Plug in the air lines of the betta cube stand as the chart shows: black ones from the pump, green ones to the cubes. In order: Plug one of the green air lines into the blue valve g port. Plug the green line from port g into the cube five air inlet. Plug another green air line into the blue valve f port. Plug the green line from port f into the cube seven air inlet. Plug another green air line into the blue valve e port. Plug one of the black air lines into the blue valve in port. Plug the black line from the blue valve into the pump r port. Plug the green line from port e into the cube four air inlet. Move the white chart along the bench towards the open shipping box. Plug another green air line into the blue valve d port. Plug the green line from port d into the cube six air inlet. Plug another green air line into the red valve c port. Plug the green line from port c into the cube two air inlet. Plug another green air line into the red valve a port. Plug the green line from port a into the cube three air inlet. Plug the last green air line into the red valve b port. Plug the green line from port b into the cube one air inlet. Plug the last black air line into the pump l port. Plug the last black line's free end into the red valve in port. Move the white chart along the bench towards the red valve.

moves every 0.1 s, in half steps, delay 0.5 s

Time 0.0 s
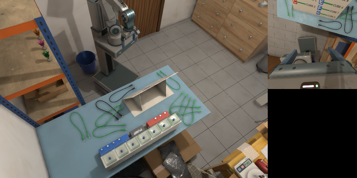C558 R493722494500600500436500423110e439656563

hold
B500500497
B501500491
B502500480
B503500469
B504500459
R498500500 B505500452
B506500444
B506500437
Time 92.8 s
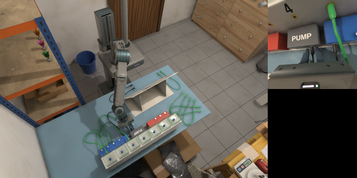C558 R500809355542584465416521449020e484697436

R496492503e507496503
R494484508502498501500
R491474518502488505500
R490470526501474512497
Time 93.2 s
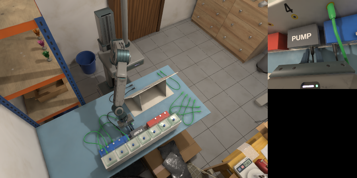C558 R500809356542584465416521449020e484697436

R494472535498454517500
R500480542498440523500
R503492544494432526500
R501502538491434522500
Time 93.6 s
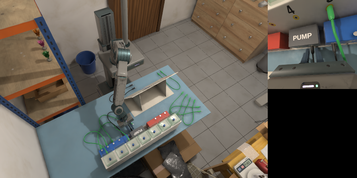C558 R499806357542585468418520446020e485695438

R499510530493448514500
R498510519494464508500
R500506509496482503500
hold
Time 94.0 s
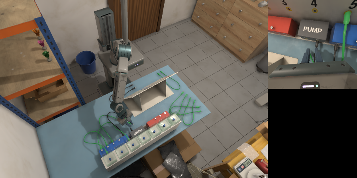C558 R499802365538590481443507418017e487691441

hold
hold
hold
hold
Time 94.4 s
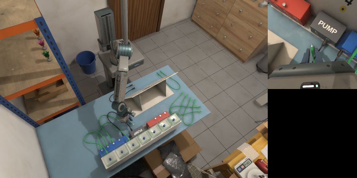C558 R498803370536592488469500405017e486690442

R502500501
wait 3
R500512500500498500500
R503526499e508518488
R503538499502498501500
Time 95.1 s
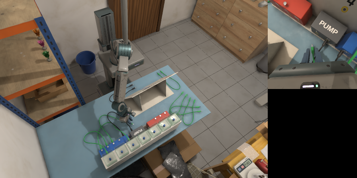C558 R499804370536592488468500405017e486690442

R503538499
R500530500500498500500
R498518499
R500508500
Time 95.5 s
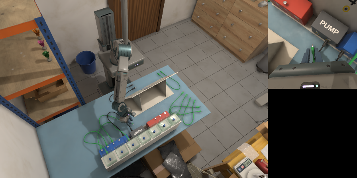C558 R499806370536592488469500405017e487692440

hold
hold
R499500502
R499502502
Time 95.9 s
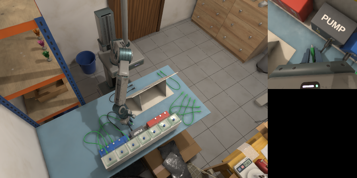C558 R499812370536593489471500404017e487696438

R499504502
R499508502
R501510503
R501508503
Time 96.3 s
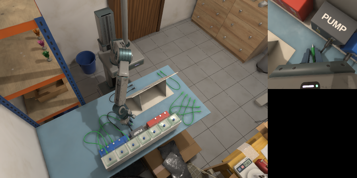C558 R499813370536593489471500404017e487696437

hold
R500502500
hold
hold
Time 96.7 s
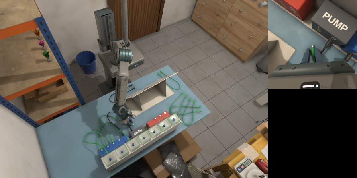C558 R499814370536593489470500404017e487697437

hold
hold
hold
hold
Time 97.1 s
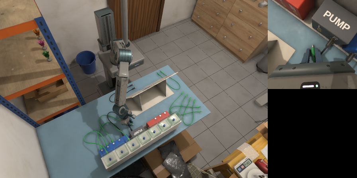C558 R499815370536593489470500404017e487697437

hold
R502500501
hold
hold
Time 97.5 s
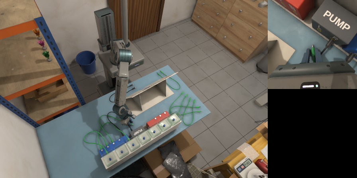C558 R499815370536593489470500404017e487697437

hold
hold
hold
R500504500
R500510500
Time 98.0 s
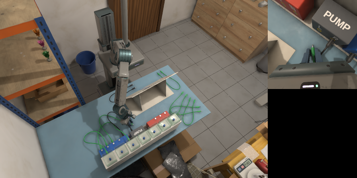C558 R499815371536593489470500404017e487697437

R500512500
R500512500
hold
R498504499500502500500
hold
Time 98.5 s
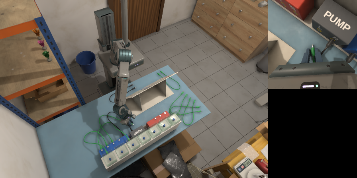C558 R499815371536593489470500404017e487697437

hold
R498504499500500500483
hold
hold
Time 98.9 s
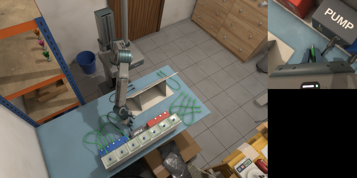C558 R499817371536593489471500404017e487698436

hold
hold
hold
hold
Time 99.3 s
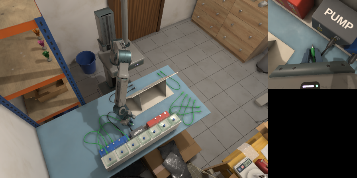C558 R499817370536592489470500405011e486698436

hold
R497492501
R498476499500502500500
R501448494500512500500
R503428488500524500500
R507418481499542497500
R510420469496556494500e530456543
R517430459493562492500
R526446455490562489500
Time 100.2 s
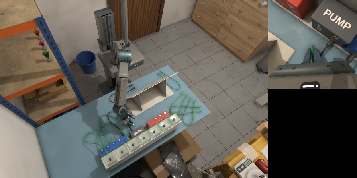C558 R499814370536592488469500405011e487695438

R530464452489552490500
R531480450490540493500
R531496449494524495500
R530506452
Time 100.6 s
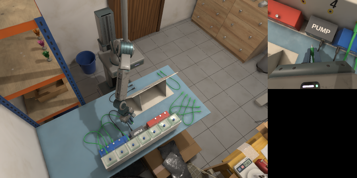C558 R500797365533591475439500421011e492686447

R520510463498502499500
R513506477
R505502489
hold
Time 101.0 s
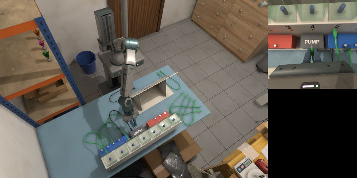C558 R507790355527587458416500446011e498687448

hold
hold
R502500501
hold
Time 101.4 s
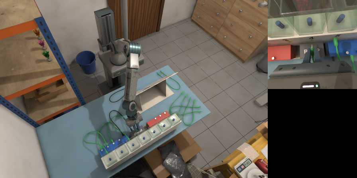C558 R511792348526586457415500448011e500691445

R504500497
R503498493
R506500487
R509500486
R510500485
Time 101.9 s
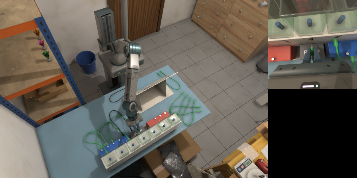C558 R511792348526586457415500448011e500691445

R510500485
R509500486
R510500489
hold
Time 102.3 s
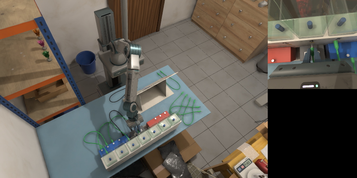C558 R512792346526586457415500448011e501693444

R505500494
hold
hold
R509500491
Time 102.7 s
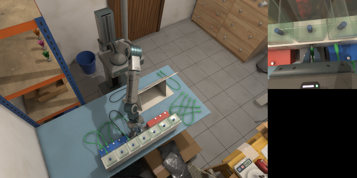C558 R513792343526587457415500448011e502695443

R511500486
R512500484
R513500482
R509500491
R508500493
R506500496
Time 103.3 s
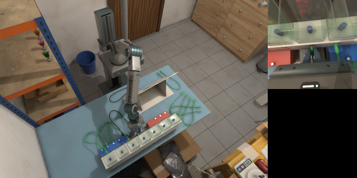C558 R513792343526587458415500448011e503696443

R503500499
R502500501
hold
hold
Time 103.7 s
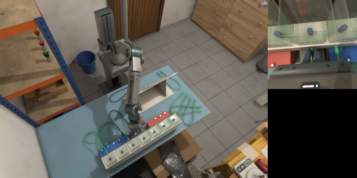C558 R514792342526587458415500448011e503697443

R502500501500500500510
R502500501500500500509
hold
R498498499
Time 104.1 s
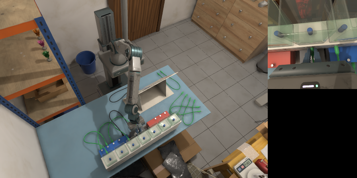C558 R514792342526586457414500448011e503696443

hold
hold
hold
hold
